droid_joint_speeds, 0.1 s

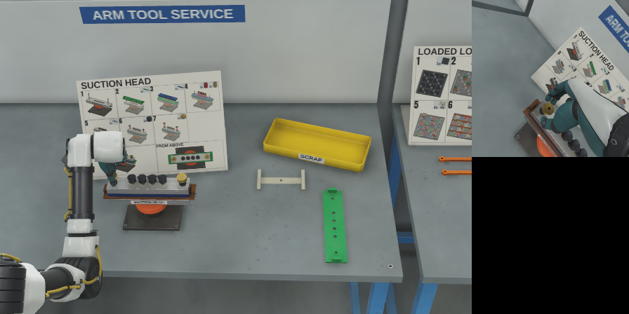R joints 34 7 98 19 -95 -13, 568 -237 158, 0 0 -100, 94 33 0, 34, tips 15 21 125, 24 71 126, 6 70 126, -10 41 66, -21 39 59. Torso joints 404. Base. Camera -596 -681 1379, 71 6 -70, 4 -100 -5

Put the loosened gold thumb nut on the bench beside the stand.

[0.00, 0.00, 0.00, 0.00, 0.00, 0.00, 0.84, 0.000, 0.036, 0.000, 0.000, -0.012, 0.000, 0.000, 0.000, 0.000, 0.000, 0.000, 0.000, 0.000, 0.000, 0.000, 0.000, 0.000, 0.000, 0.00]
